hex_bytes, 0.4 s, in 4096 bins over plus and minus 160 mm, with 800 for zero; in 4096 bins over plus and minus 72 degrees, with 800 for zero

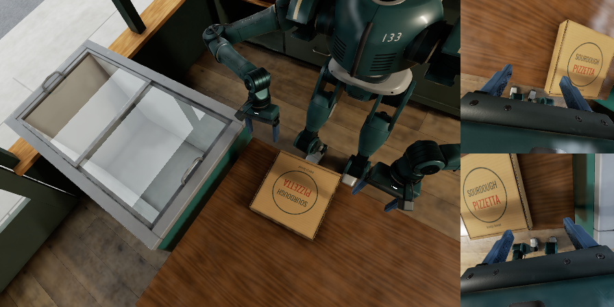R -57 823 465, -4 95 -32, -85 14 50, 90. L 238 813 215, -33 93 -17, -84 -21 51, 86. Base. Camera 1800, -18 88 43, 98 20 0

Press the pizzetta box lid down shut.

81081C7E37FF80E8002DE7F97FE7FA8008008002DB800800800
